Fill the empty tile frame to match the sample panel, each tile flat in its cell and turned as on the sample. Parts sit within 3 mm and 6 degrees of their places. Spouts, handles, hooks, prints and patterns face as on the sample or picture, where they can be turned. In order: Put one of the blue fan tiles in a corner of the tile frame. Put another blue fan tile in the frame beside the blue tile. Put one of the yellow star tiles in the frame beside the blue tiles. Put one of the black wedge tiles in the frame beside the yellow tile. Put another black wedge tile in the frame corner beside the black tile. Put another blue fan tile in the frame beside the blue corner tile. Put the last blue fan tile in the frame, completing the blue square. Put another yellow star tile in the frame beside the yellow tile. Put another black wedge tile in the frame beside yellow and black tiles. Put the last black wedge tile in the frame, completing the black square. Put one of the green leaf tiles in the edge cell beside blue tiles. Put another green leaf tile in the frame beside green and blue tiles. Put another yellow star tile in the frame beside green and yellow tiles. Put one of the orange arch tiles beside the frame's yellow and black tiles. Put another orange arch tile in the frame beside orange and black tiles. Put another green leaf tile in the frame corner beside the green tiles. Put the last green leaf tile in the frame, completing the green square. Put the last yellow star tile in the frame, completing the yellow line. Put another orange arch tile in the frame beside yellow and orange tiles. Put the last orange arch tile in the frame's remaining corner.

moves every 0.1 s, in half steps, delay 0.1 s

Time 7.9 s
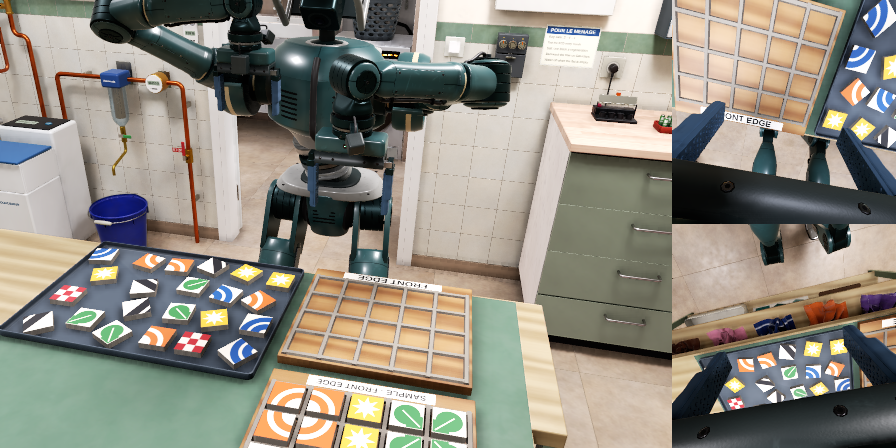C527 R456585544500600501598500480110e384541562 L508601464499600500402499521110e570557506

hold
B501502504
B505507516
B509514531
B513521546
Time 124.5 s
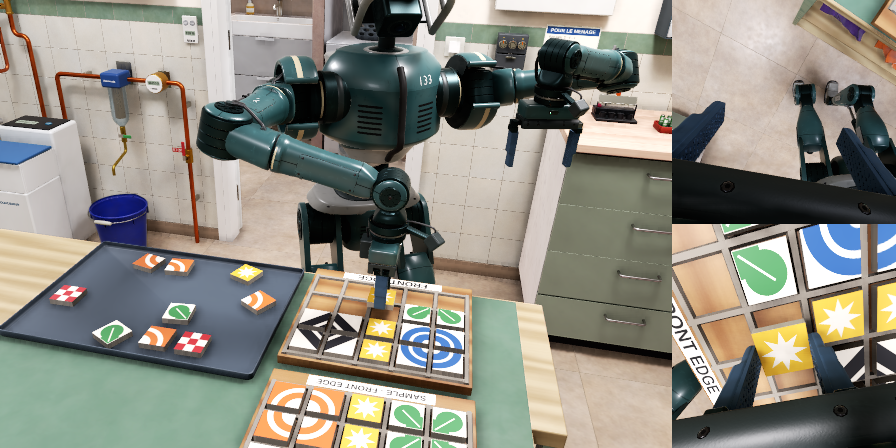C527 R528647465500600500480500402047e457575480 L607601521500600500400500495110e661563571

R504500500500498500500
R500500498
hold
hold
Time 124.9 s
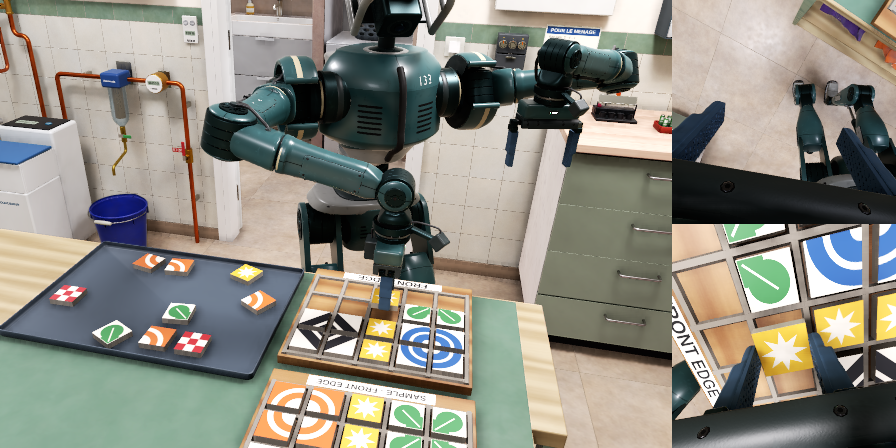C527 R529647465500600500481500402047e457575480 L607601521500600500400500495110e661563571

R500510502
R500522502e502500500
R500528502500502500500e502506500
R500524500e506512498
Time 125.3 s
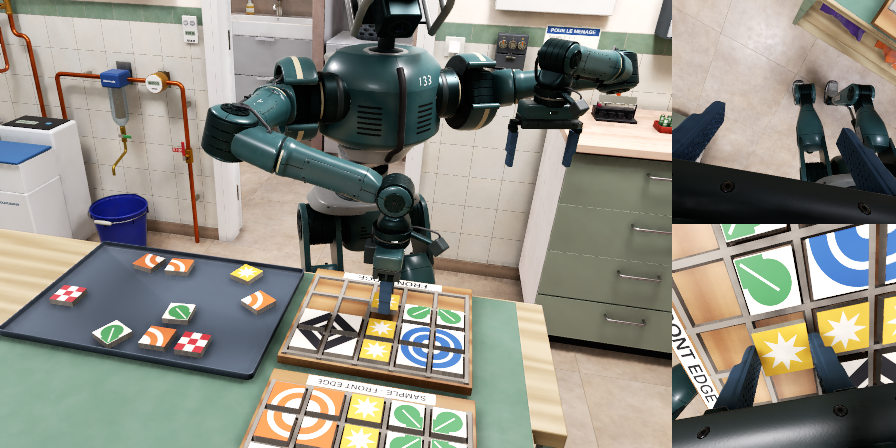C527 R529651465500600500481500402047e458575480 L607601521500600500400500495110e661564571

R500518500e504512498
R500512500e500502500
hold
hold
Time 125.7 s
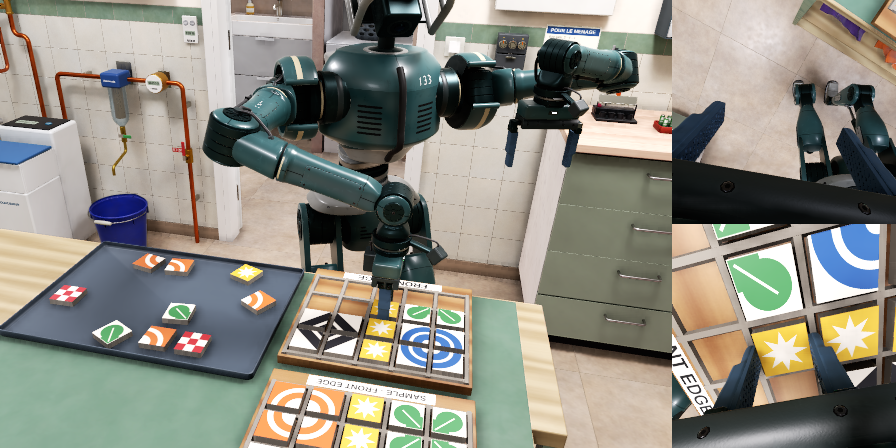C527 R529654465500600501480500402047e458577479 L607601521500600500400500495110e661563571

hold
hold
R502500500500500500510
R502500500500500500503
hold
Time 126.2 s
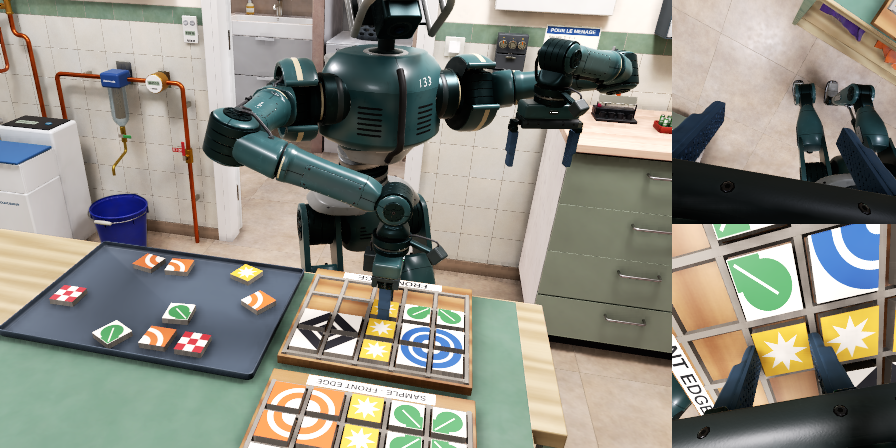C527 R529654465500600500480500402052e458577479 L607601521500600500400500495110e661563571

R500498498
R498492498
R498484500
R496476500
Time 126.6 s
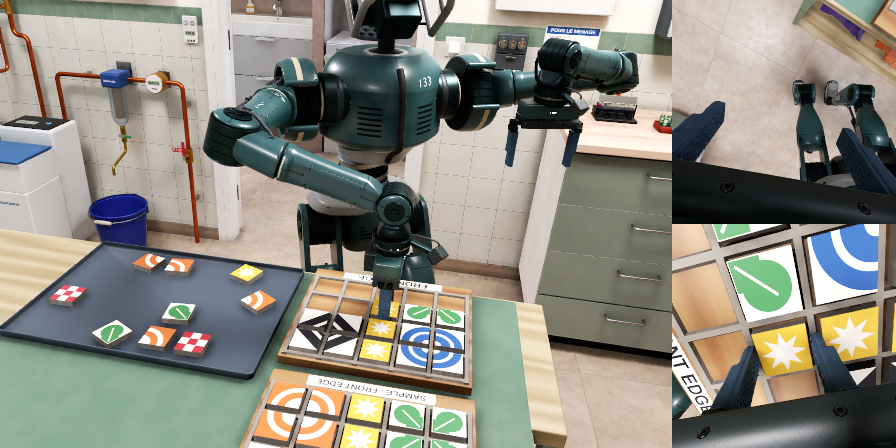C527 R529653465500600500480500402050e458576480 L607601521500600500400500495110e661563571

R482472497
R463474492
R433482486
R406490480
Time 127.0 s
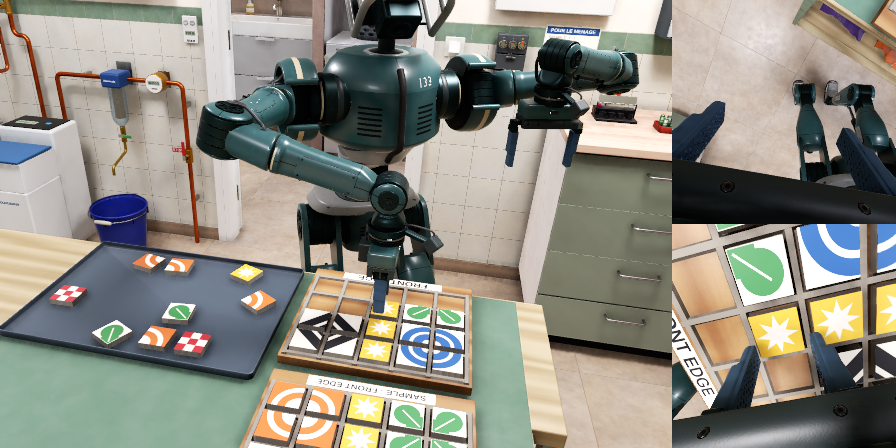C527 R523647464500600500480500402050e450574482 L607601521500600500400500495110e661563571

R390496477
R386498478500498500500
R382500478e419502550
R380502476e425498553
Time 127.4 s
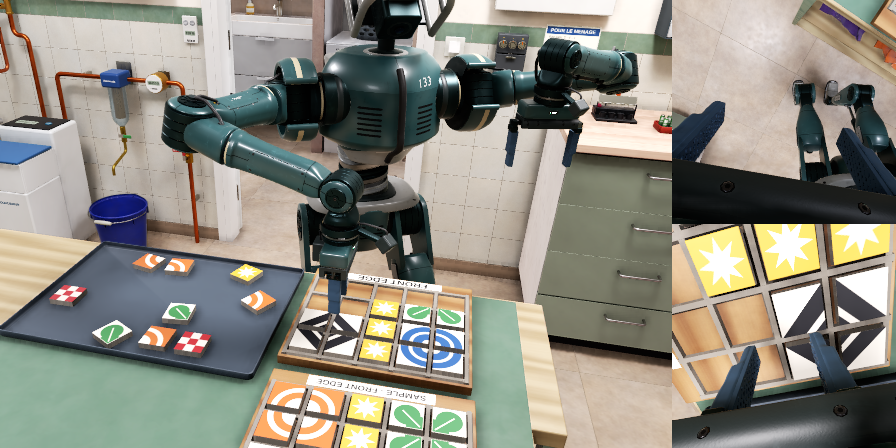C527 R500646459501600500481500402050e432574491 L607601521500600500400500495110e661563571

R380502476
R384500478
R382500476
R382500476
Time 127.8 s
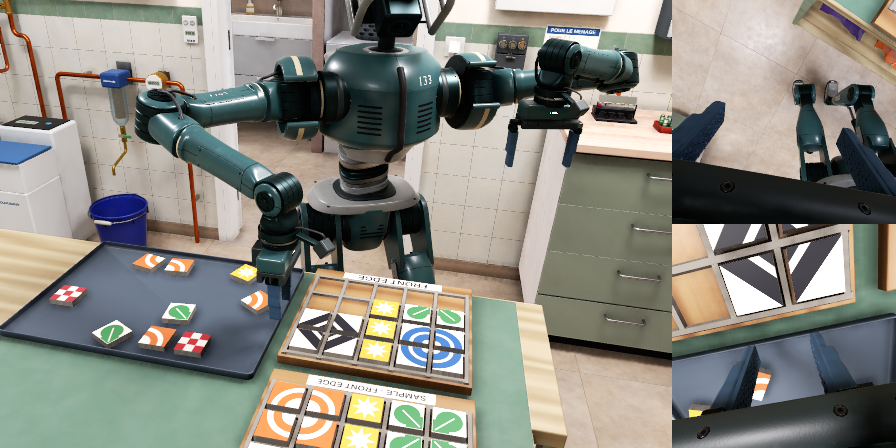C527 R475647453501600500481500402050e418576503 L607601521500600500400500495110e661563571

R382500478
R384500478
R384500478
R388500477502498502500
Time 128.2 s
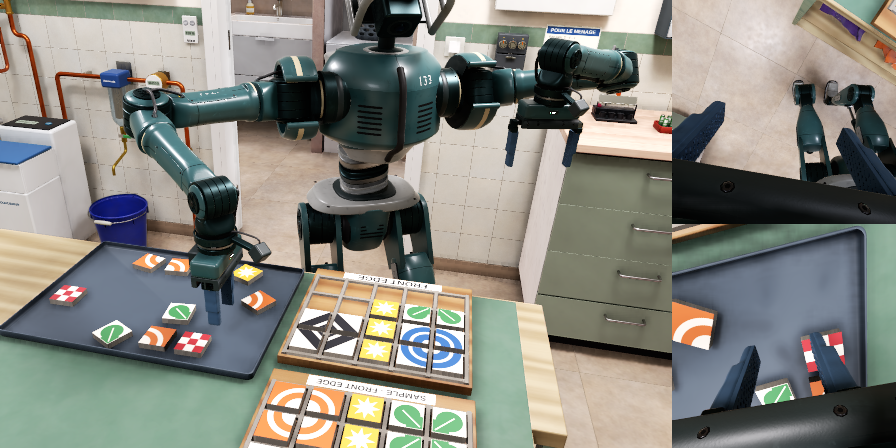C527 R451647448501600500481500402050e411578512 L607601521500600500400500495110e661563571

R402500480
R421500485
R449500491
R474500496
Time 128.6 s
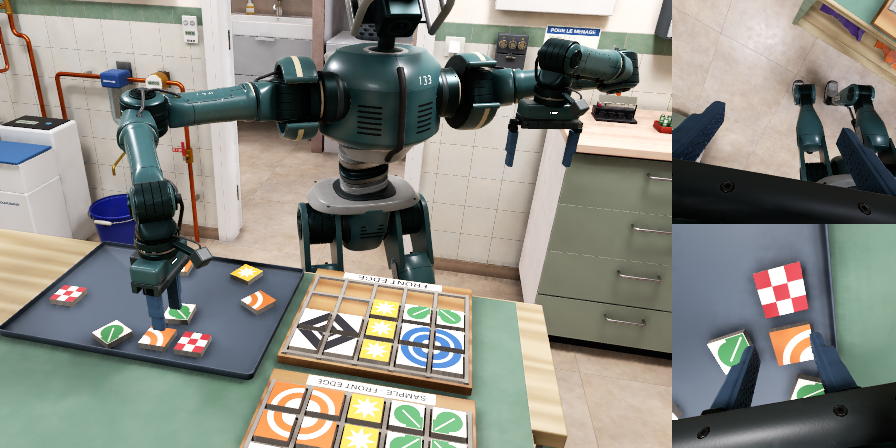C527 R431647444500600501482501402050e410579515 L607601521500600500400500495110e661563571

R492500497
hold
hold
hold
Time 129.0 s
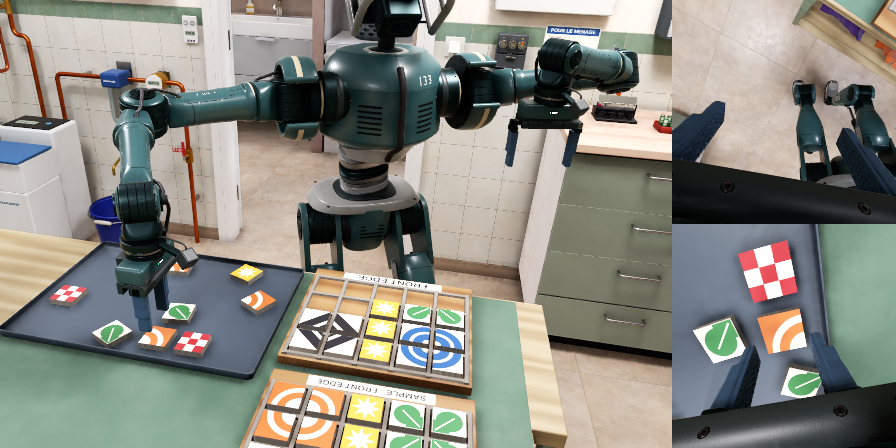C527 R429647444500600500482500402050e410579515 L607601521500600500400500495110e661563571

R500508500500500500508
R500518500
R500530500
R500536500e504498496 Le500502500
R500534500
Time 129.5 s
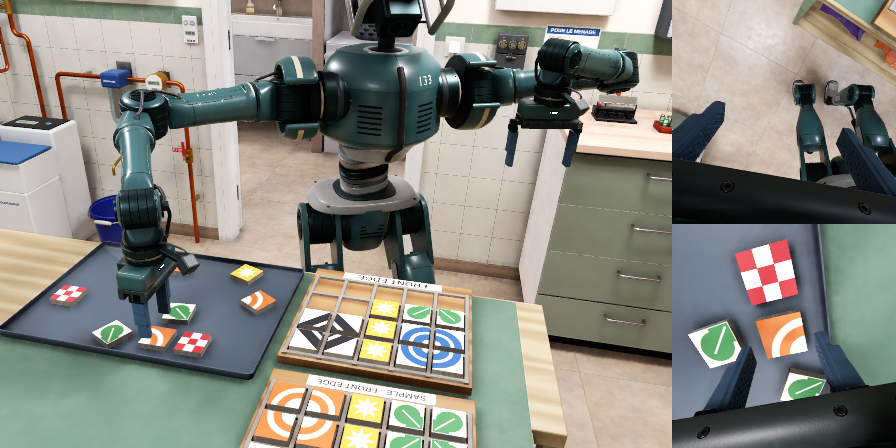C527 R429651444500600501482501402058e410579514 L607601521500600500400500495110e661563571

R500528500
R498522502
R498516500
hold
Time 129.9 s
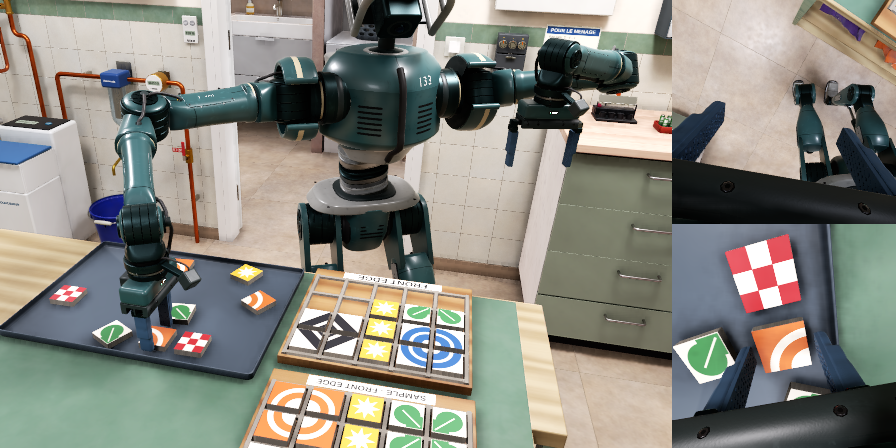C527 R429657444500600501482501402058e411580513 L607601521500600500400500495110e661563571

hold
hold
R500500502498500500480
hold
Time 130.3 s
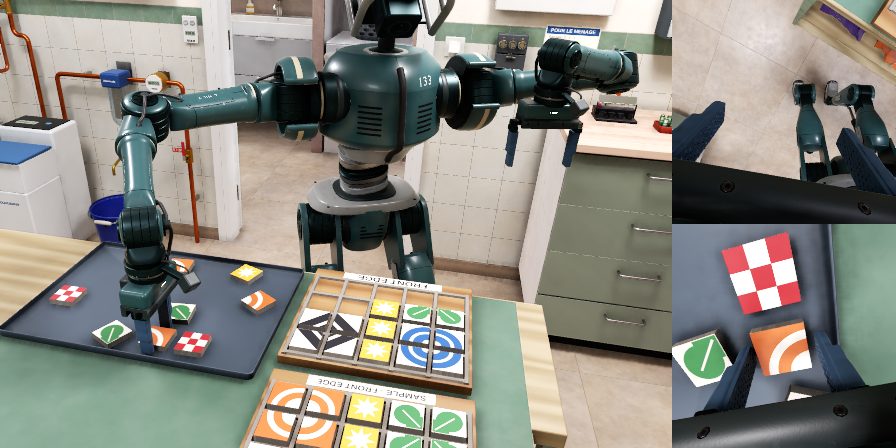C527 R429657444500600500482500402055e411580513 L607601521500600500400500495110e661563571

R500500500
hold
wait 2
R500498500
R500492500
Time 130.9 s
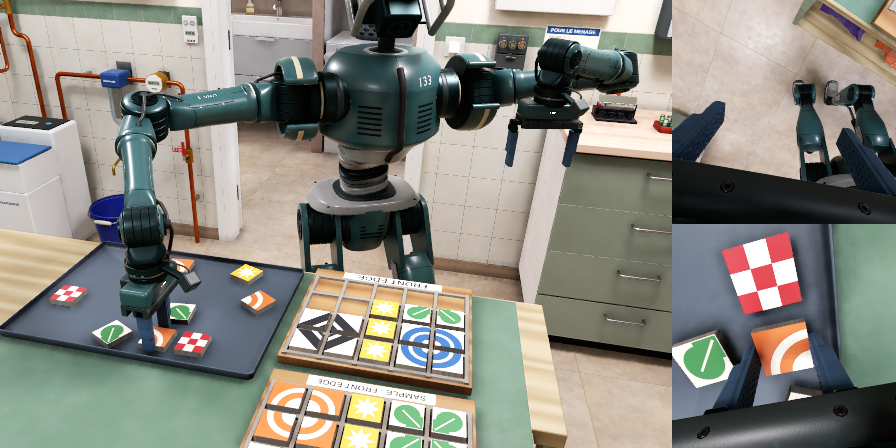C527 R429657444500600500482500402047e411580513 L607601521500600500400500495110e661563571

R500482500
R502470500500502500500
R510462503500506500500
R526458506500514500500
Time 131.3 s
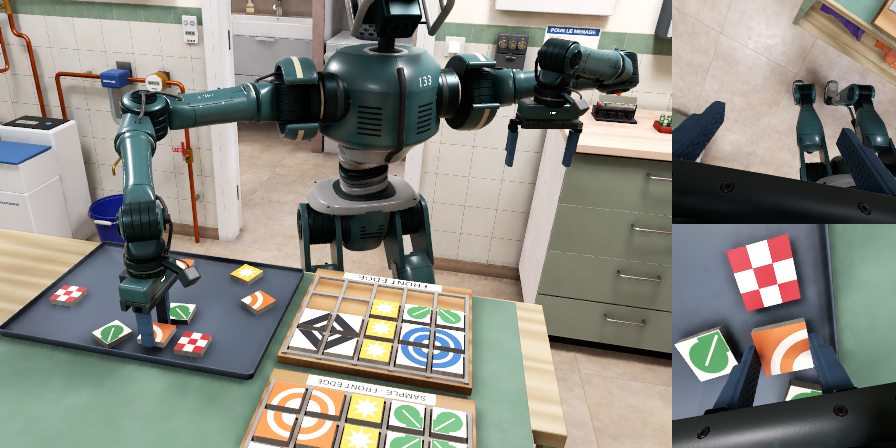C527 R430653444500600500481500402047e410579514 L607601521500600500400500495110e661563571

R551466513500526500500
R578478521500542500500
R600490525500552500500
R610496529500558500500
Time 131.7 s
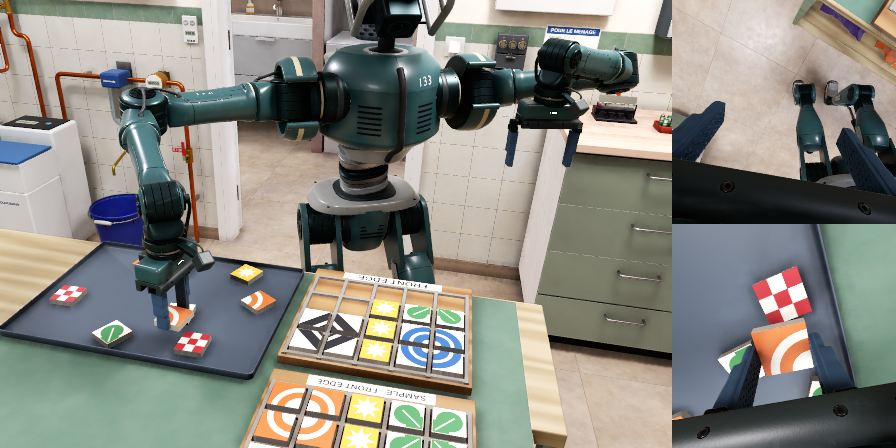C527 R442647447500600499458499409047e411578514 L607601521500600500400500495110e661563571

R612500531500560498500e522490468
R614500530500562498500e528488462
R616500530500564498500e535486456
R616500530500564498500
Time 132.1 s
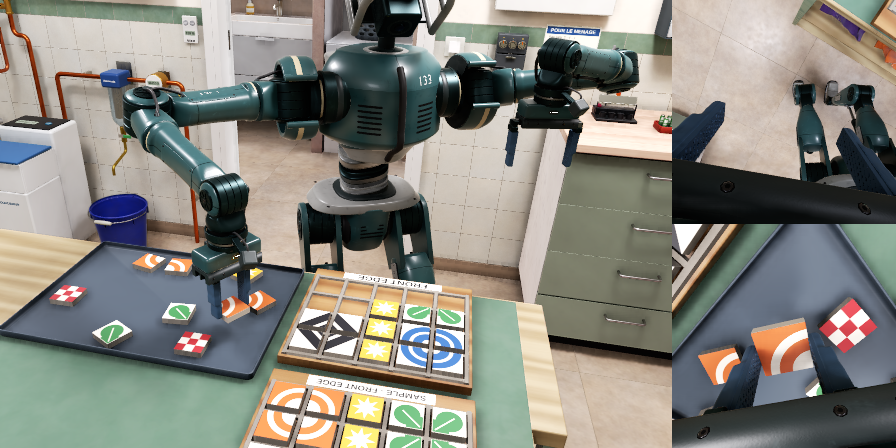C527 R466647454500600500424500435047e416576506 L607601521500600500400500495110e661563571

R614498530500562498500
R614500530500562500500
R614502530500562500500
R614502530498562498500
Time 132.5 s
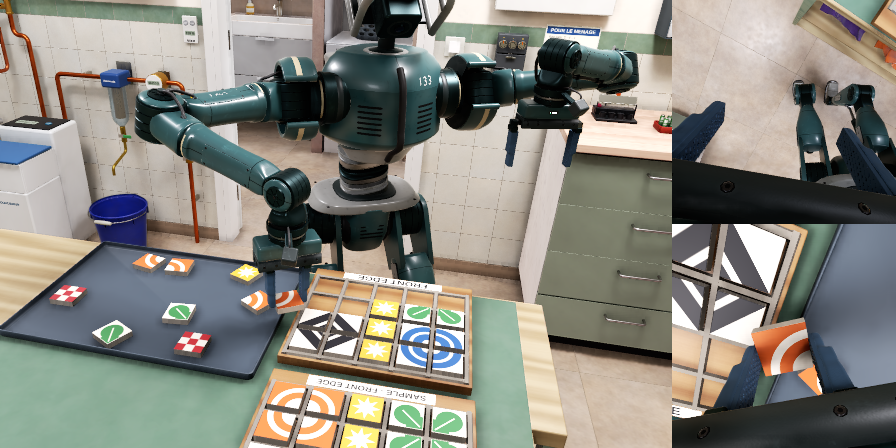C527 R490647461499600500403500475047e428574494 L607601521500600500400500495110e661563571

R604502529498558498500e573494451
R590502524500550498500e567492459
R565502516500536498500
R537500510500520498500
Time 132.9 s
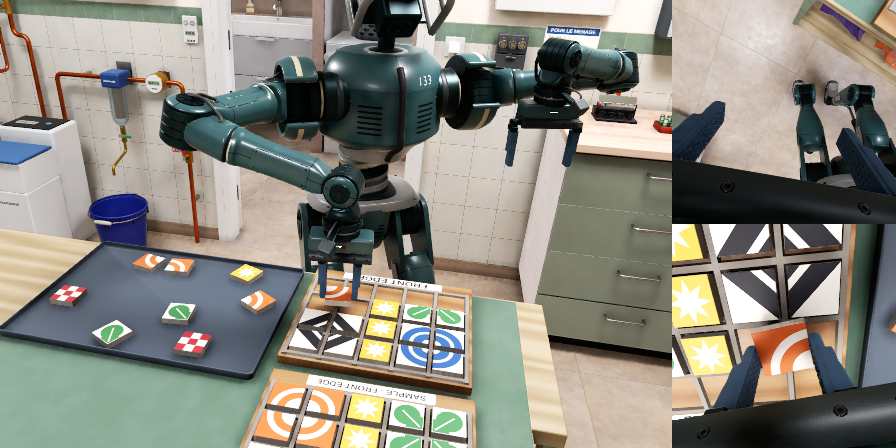C527 R511647467500600500401500513047e442573486 L607601521500600500400500495110e661563571

R514500505500510500500
R504500502
hold
hold
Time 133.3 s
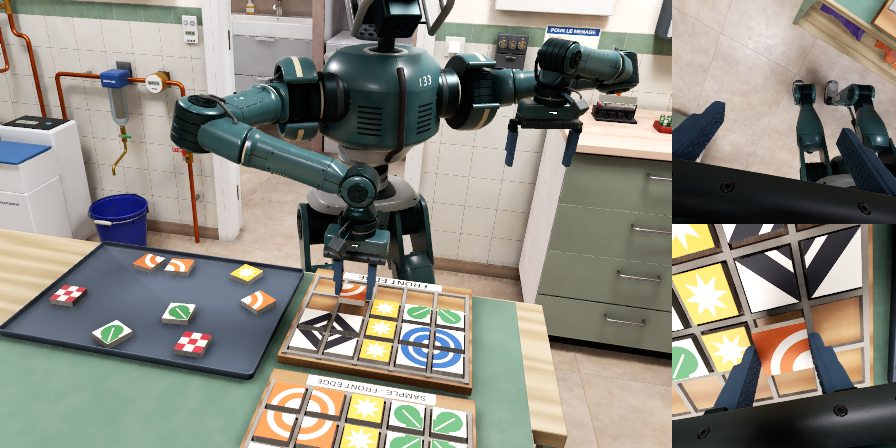C527 R514647468500600500402500520047e443573485 L607601521500600500400500495110e661563571

hold
R500510500
R500520500
R498526502
R498526502
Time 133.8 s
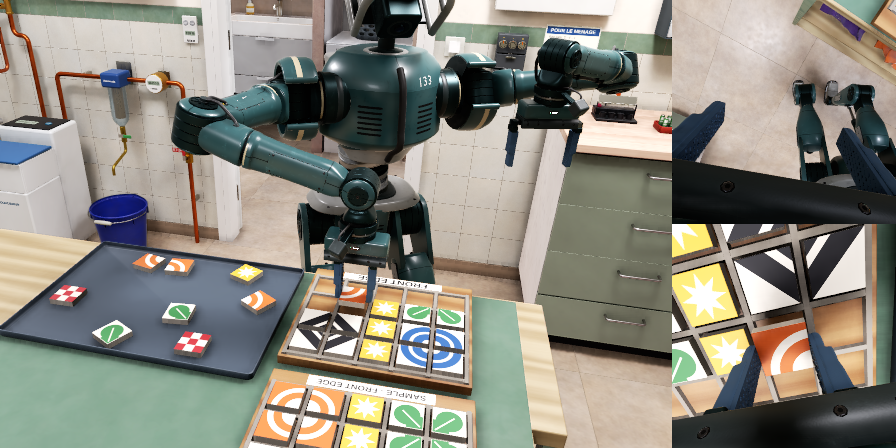C527 R514650468500600500402500520047e444575485 L607601521500600500400500495110e661563571

R500520500
R500512500
hold
hold
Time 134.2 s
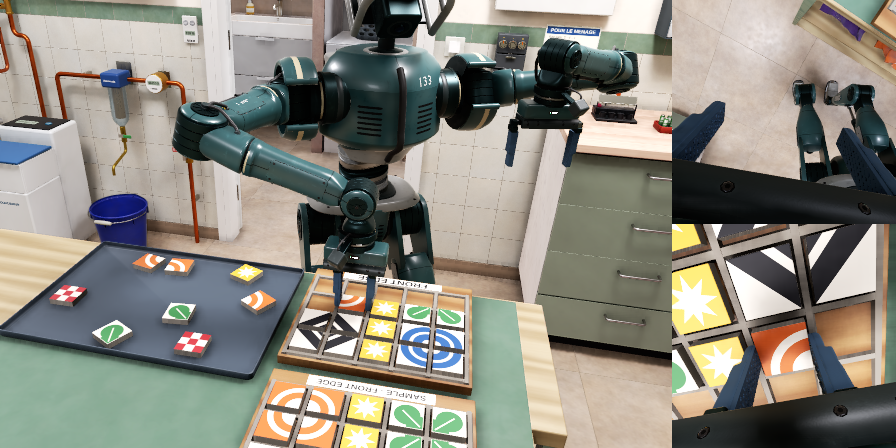C527 R514654468500600500402500520047e444576484 L607601521500600500400500495110e661563571

R500500500
hold
R500500500500500500510
R500500500500500500503
hold
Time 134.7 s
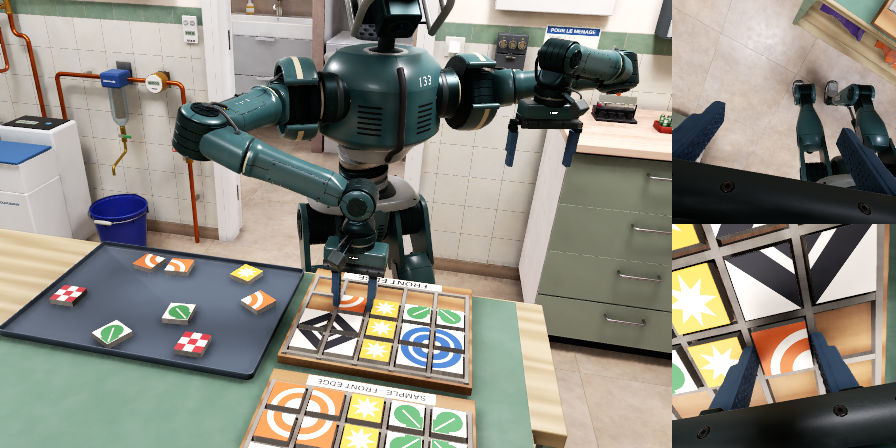C527 R514654468500600500402500520054e444576484 L607601521500600500400500495110e661563571

R502498500
R500492500
R500484500
R496478502500498500500
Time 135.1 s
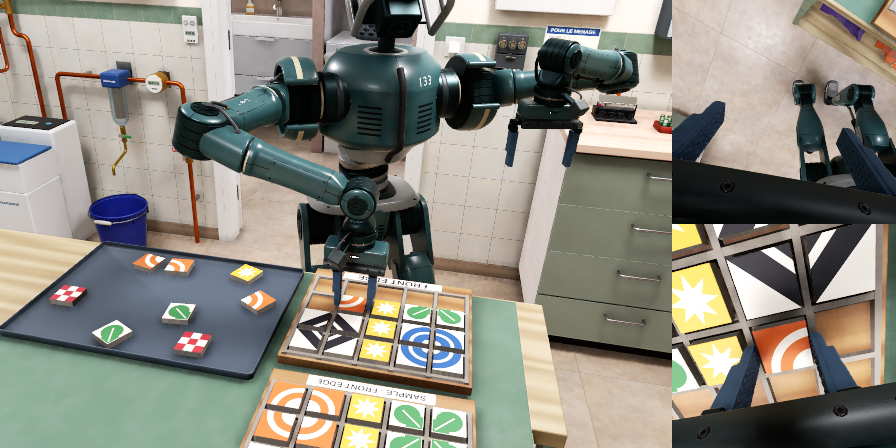C527 R514652468500600500402500520050e444576485 L607601521500600500400500495110e661563571

R482474507500492500500
R465474512500486500500
R437480522500478500500
R412490530500468500500
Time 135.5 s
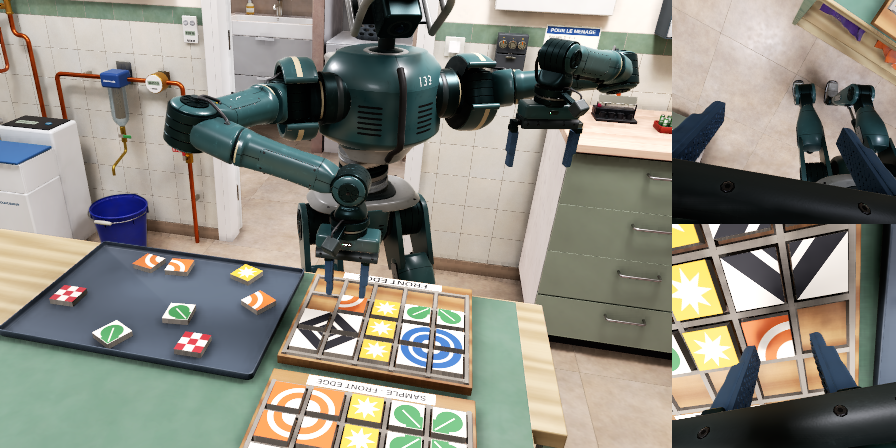C527 R507647471500600500400500510050e436574489 L607601521500600500400500495110e661563571

R394496535500462500500
R388500540502460500500
R387500542502460502500
R389500542502458502500
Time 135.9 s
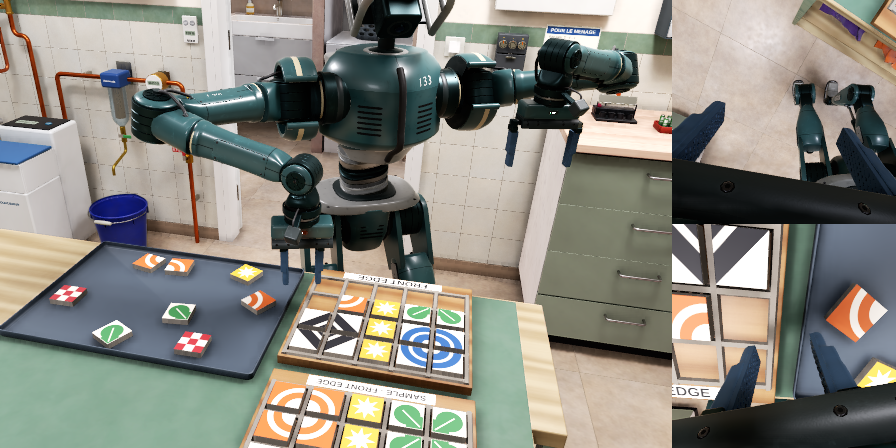C527 R483646479501600500402501481050e415576507 L607601521500600500400500495110e661563571

R388500540500458502500
R386502540500458502500
R387502542502460502500
R385502542502458500500e465532639
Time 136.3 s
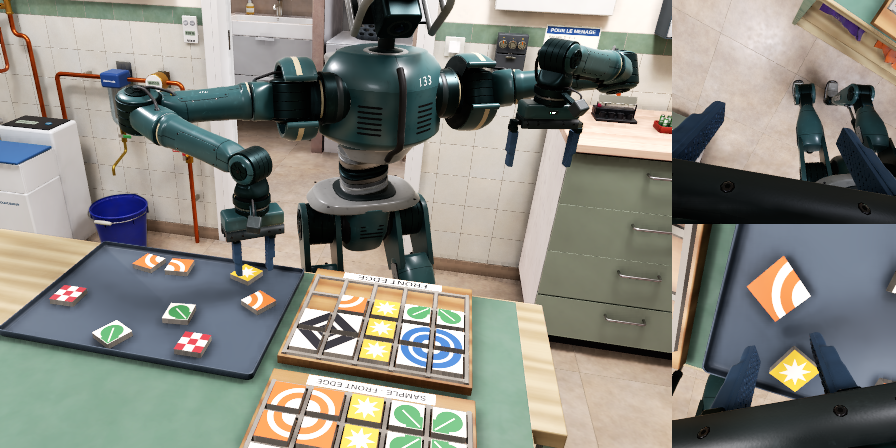C527 R463647486500600499410500456050e404580526 L607601521500600500400500495110e661563571

R387500542502458500500e479534634
R389500542502458502500e492530623
R387500542500458502500e504522616
R387502542500458500500e511514605
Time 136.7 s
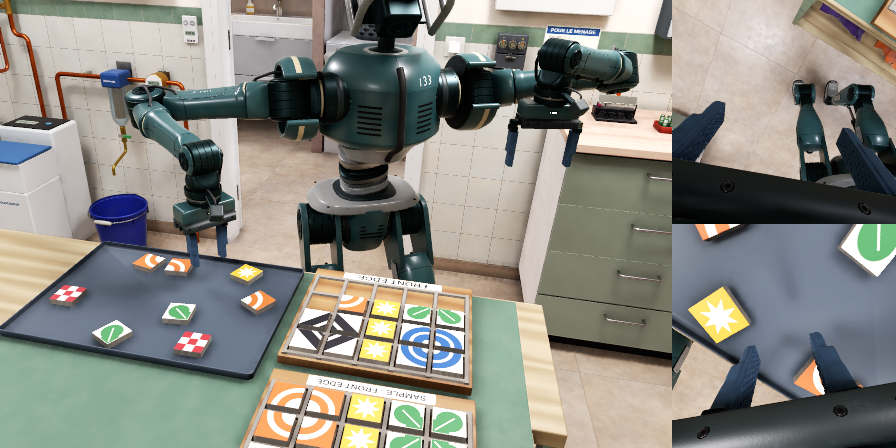C527 R436646495500600500430500429050e399588561 L607601521500600500400500495110e661563571

R387502544502458500500e514506593
R393502541502460502500e517506571
R406500534500464502500
R426500527500470500500
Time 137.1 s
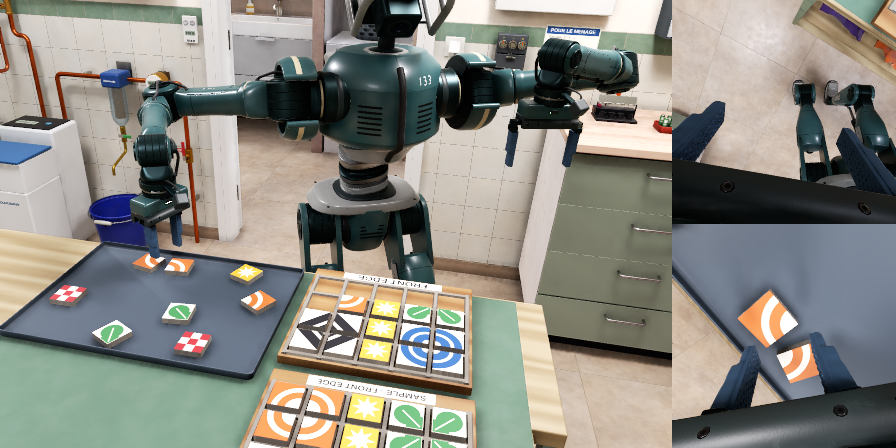C527 R414647503500600500453500412050e403589578 L607601521500600500400500495110e661563571

R451502517500480500500
R474502508500490502500
hold
hold
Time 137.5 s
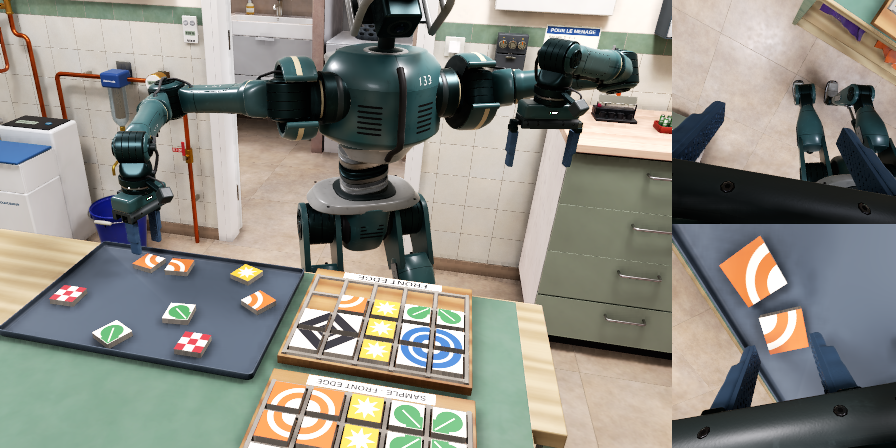C527 R407647505500600500461500408050e404588581 L607601521500600500400500495110e661563571

hold
R500508500500500500508
R500518498
R500528498e500508496
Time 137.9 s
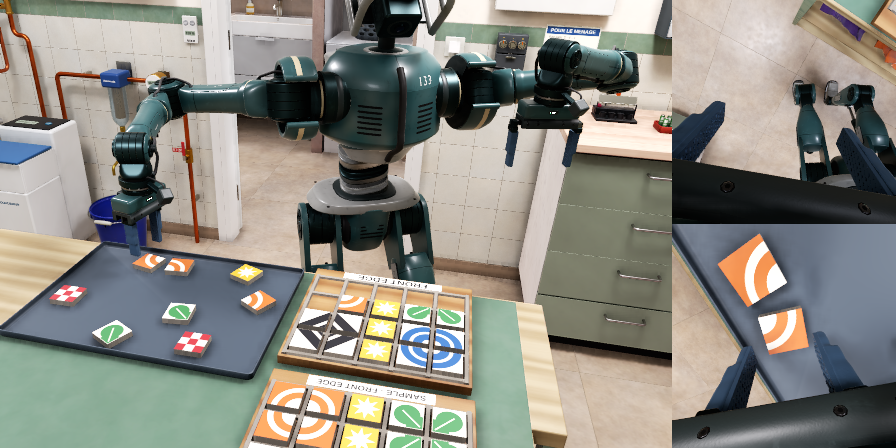C527 R407649505500600500461500408058e403588580 L607601521500600500400500495110e661563571

R500532498e500510496
R498532498
R500528500
R500520500
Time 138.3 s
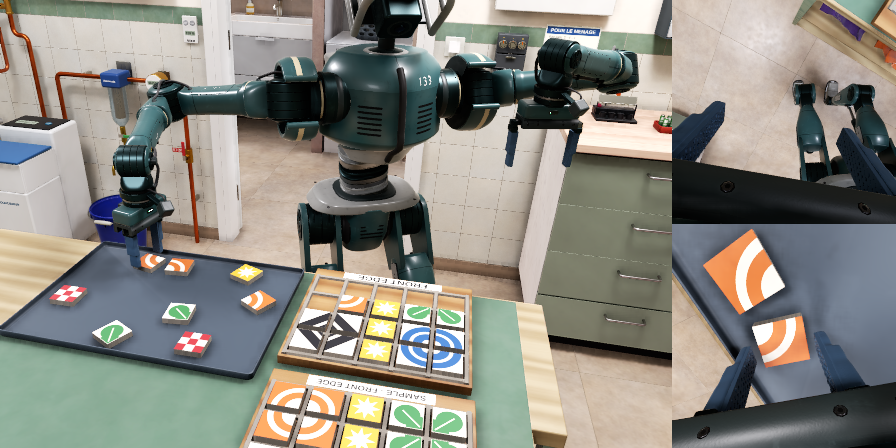C527 R406655505500600500461500408058e403589580 L607601521500600500400500495110e661563571

R500514500
hold
hold
hold
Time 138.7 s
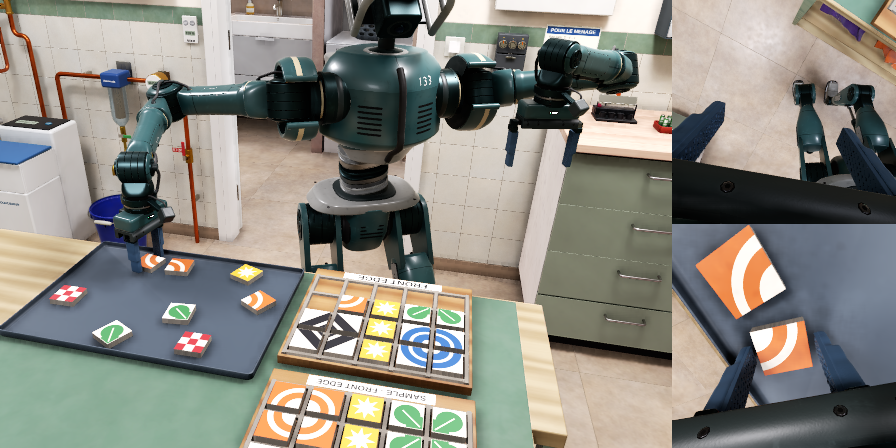C527 R406657505500600500461500408058e403589579 L607601521500600500400500495110e661563571

R500500500500500500480
hold
hold
hold
hold
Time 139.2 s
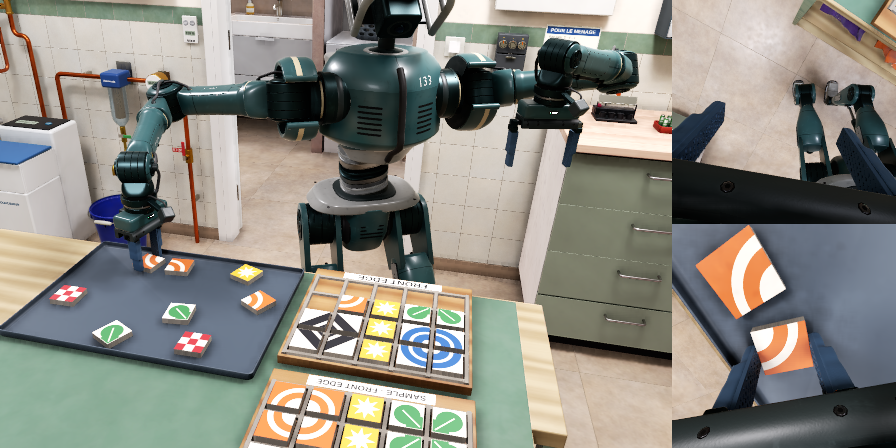C527 R406657505500600500461500408047e403589579 L607601521500600500400500495110e661563571

hold
R500498500
R500492500
R500482500
R502472500
R510464497500498500500e500500500
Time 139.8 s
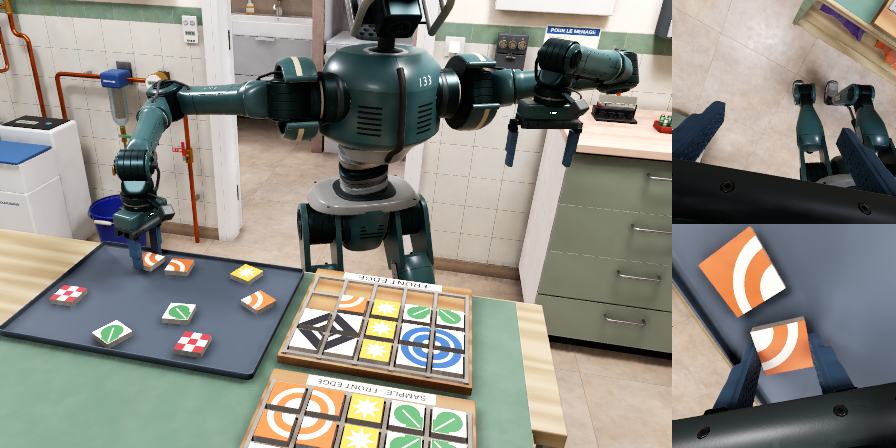C527 R406655505500600500461500408047e403589580 L607601521500600500400500495110e661563571

R525462490e498500494
R549466481500498500500e494502476
R574478469500496500500e487496461
R594490462500494500500e484496439
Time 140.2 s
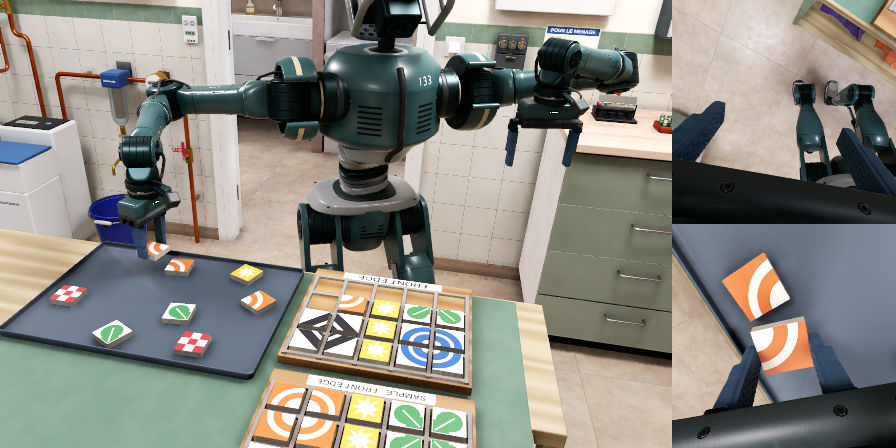C527 R414647502500600499463499407047e402589575 L607601521500600500400500495110e661563571

R604496461500494500500e483492427
R609498459500494500500e486490409
R609500457500492498500e491486396
R609500457500492498500e498480386
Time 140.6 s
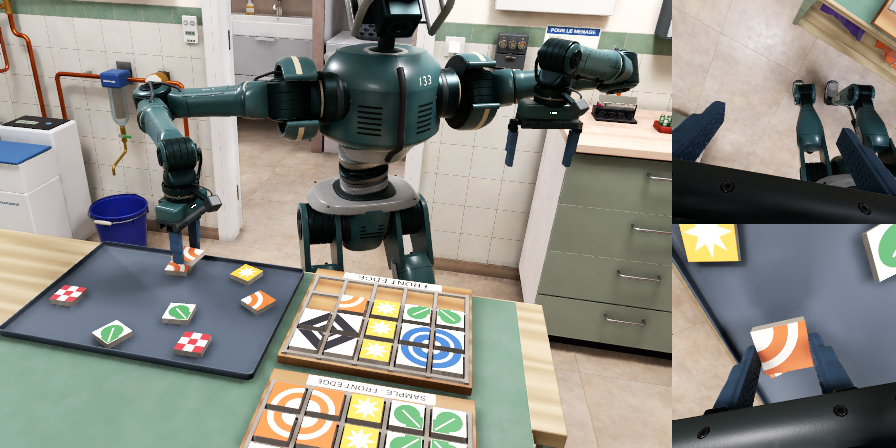C527 R436647494499600500467500406047e399586556 L607601521500600500400500495110e661563571

R609500459500494498500
R611500458500494500500
R611498456498494500500
R609498457498494498500
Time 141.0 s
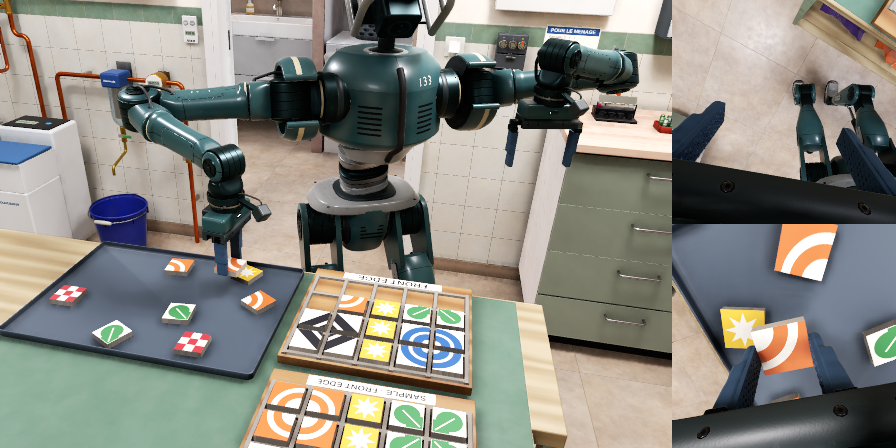C527 R459647486499600501472500404047e403581529 L607601521500600500400500495110e661563571

R609498459498494498500e560470380
R609500459500492498500
R609500459500492500500
R602502461500494498500
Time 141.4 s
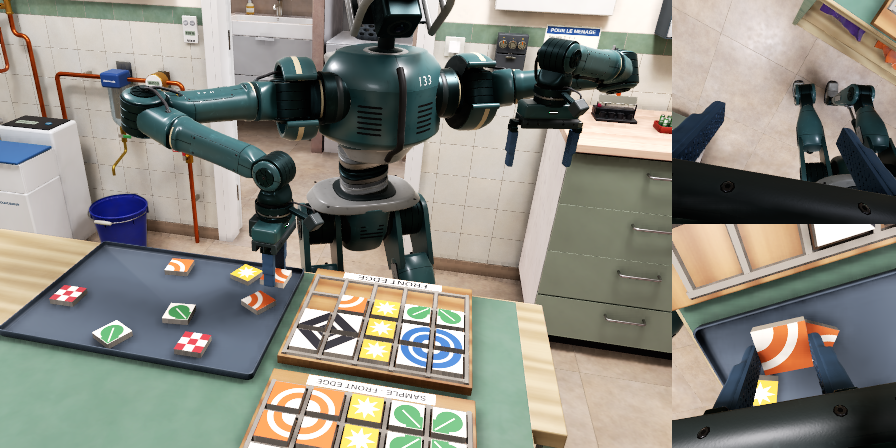C527 R482647477500600501477500403047e418575504 L607601521500600500400500495110e661563571

R588502468498496498500
R563502478498496498500
R535500488
R514500493
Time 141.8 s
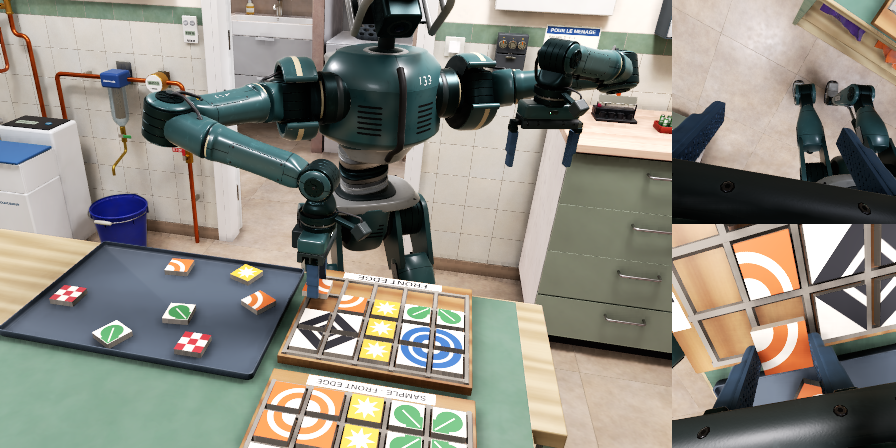C527 R499647471500600500480500402047e429574493 L607601521500600500400500495110e661563571

hold
hold
hold
R498510502
R496522502
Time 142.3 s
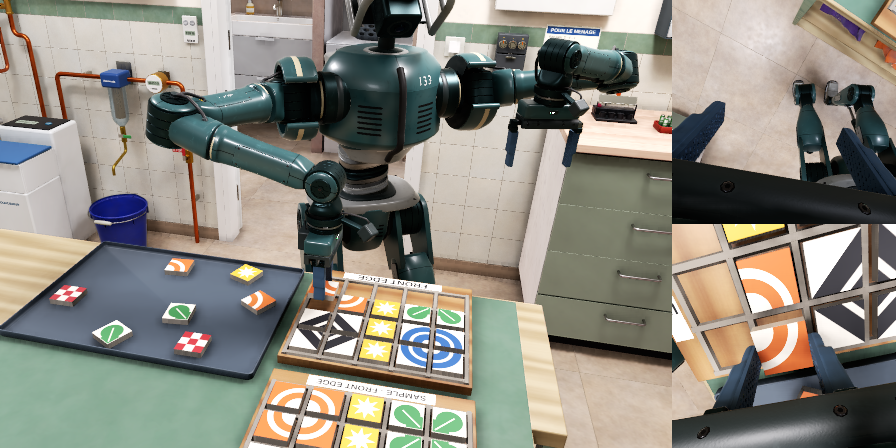C527 R500647471500600500480500402047e430575493 L607601521500600500400500495110e661563571

R498528502
R498526500
R500520500
R500512500
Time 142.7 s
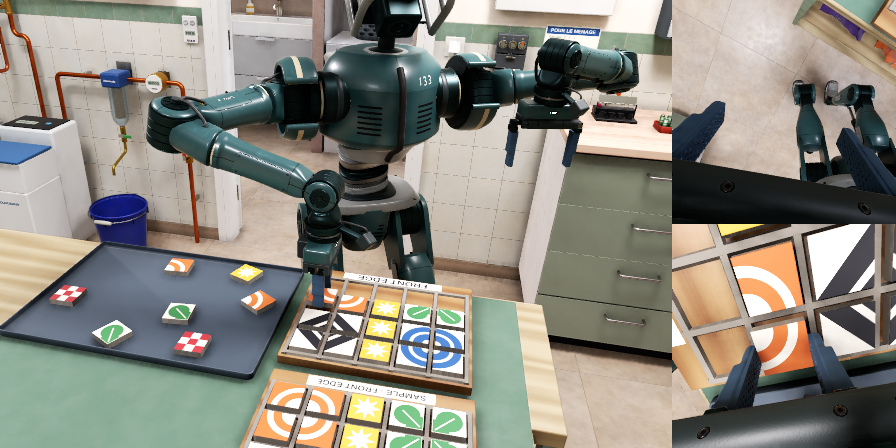C527 R499652471500600500480500402047e430577493 L607601521500600500400500495110e661563571

hold
R500502500
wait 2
R500502500500500500510
R500502500500500500503
